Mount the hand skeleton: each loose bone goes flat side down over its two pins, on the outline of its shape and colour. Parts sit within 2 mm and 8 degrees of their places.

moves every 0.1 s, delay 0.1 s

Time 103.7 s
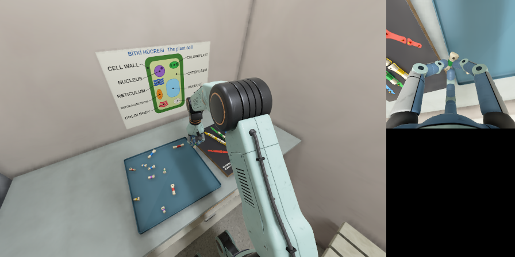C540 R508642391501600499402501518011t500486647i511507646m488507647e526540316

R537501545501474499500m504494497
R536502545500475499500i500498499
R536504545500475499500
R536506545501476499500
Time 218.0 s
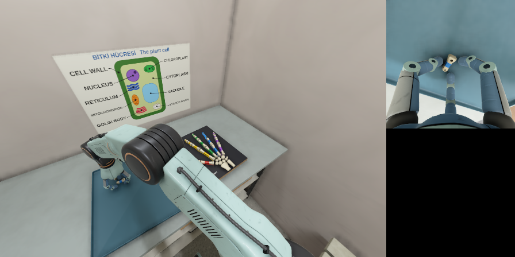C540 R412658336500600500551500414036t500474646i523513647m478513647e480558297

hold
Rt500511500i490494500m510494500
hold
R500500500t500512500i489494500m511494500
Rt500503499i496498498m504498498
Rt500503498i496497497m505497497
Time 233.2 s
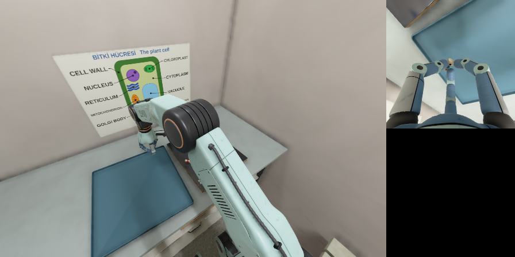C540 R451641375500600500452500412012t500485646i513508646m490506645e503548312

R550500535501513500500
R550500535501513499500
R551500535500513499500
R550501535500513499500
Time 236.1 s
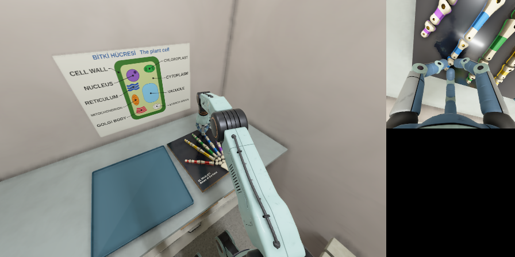C540 R518653422502600501410503456012t500485647i514507646m490505645e530571337

R500503500
hold
hold
hold
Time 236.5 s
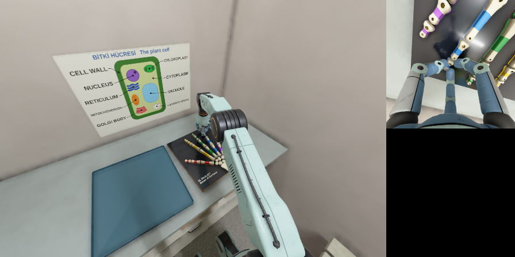C540 R518653422502600501410503456012t500485647i514507646m490505645e529571337

Rt500502499i499499500m500499500
Rt500501500i499500500m501500500
Rt500498500i502501500m498501500
Rt500496500i504502500m496502500
Rt500488500i510505500m490506501
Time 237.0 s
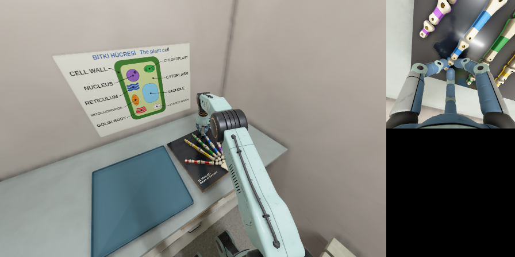C540 R518653422502600501410503456013t500484647i514508647m490506645e529571337

Rt500478500i519511500m480512502
Rt500473500i524514500m473516502
Rt500479500
Ri513508500
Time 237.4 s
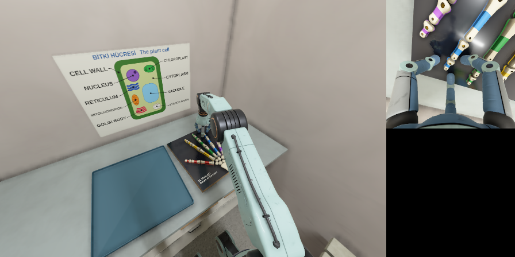C540 R518653422502600501410503456063t500459647i534520647m468519647e530571337

Ri506504500m492504500
Ri502501500m495503499
Rm498501500
hold
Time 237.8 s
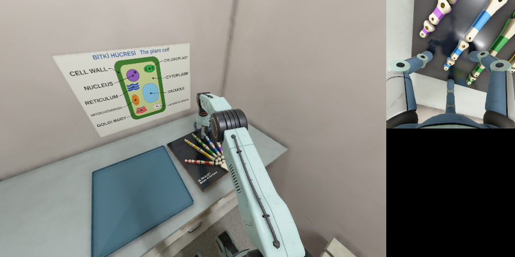C540 R518653422502600501410502456081t500452647i542524647m458524647e530571337

hold
R499500499m501500500
hold
R499498500
R500495500
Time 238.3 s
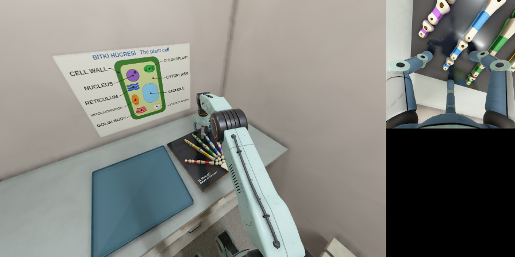C540 R518653422502600501410502456081t500452647i542524647m458524647e529571337

R500492500
R500488500
R501487498500501500500
R504490493500502500500
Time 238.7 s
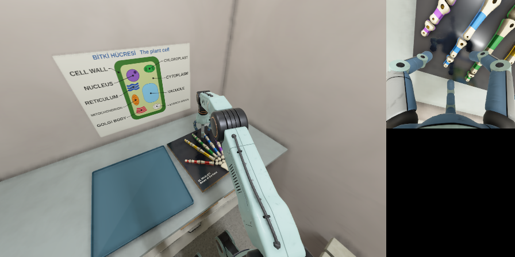C540 R518650422502600501410503456081t500452647i542524647m458525647e529570337

R510488484500504500500
R515482474499507501500
R520476465499510501500
R524472459499511501500
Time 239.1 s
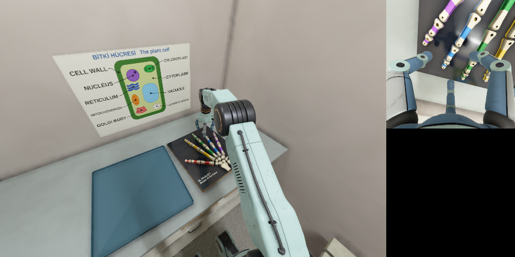C540 R523643413501600501407502464081t500452647i542524647m458525647e532552328

R523472460499510501500
R519477466499509501500
R513484476499507500500
R509490486499504500500
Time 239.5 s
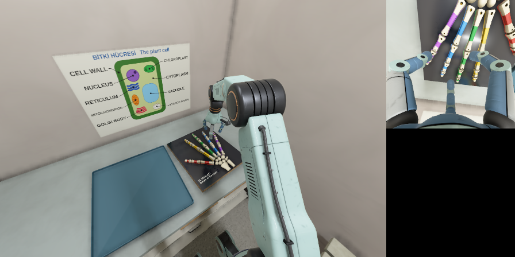C540 R531633398500600501403500477081t500452647i542524647m458525647e535538317

R505495493499502500500
R502500497
hold
hold
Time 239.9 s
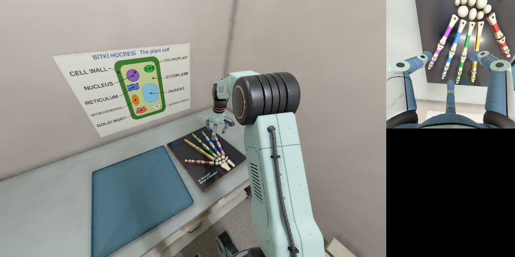C540 R534630394500600500402500481081t500452647i542524647m458525647e536535313

hold
hold
hold
hold
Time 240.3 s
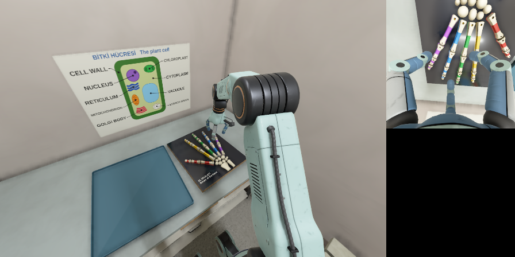C540 R534630394500600500402500481081t500452647i542524647m458525647e536535313

hold
hold
hold
hold
